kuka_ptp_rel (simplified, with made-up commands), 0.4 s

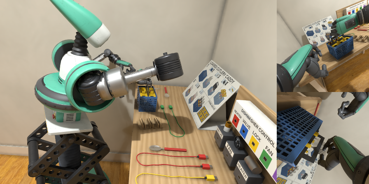R joints 121 22 -117 137 12 -91 33, 468 -2 160, 90 -40 -18, 40 92 -3, 7, tips 18 31 107, 18 60 109, 6 45 66, -10 42 59, -22 41 53. L joints 2 44 21 131 90 -72 -11, 413 202 115, 7 -49 -87, -73 57 -37, 19, tips 16 -23 107, 17 -71 108, 6 -43 74, -10 -41 66, -21 -40 59. Torso joints 209. Base. Camera -120 -855 583, 45 78 -43, 88 -47 7

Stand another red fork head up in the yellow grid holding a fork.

R: PTP_REL {A1 -0.21, A2 -0.10, A3 -0.17, A4 -0.07, A5 -0.26, A6 -0.08, A7 0.10}
R: GRIP(6.4)
R: SET_thumb({thumb_x -0.4, thumb_y -2.1, thumb_z 1.6})
R: SET_index({index_x -0.7, index_y 4.1, index_z 1.9})
L: GRIP(19.7)
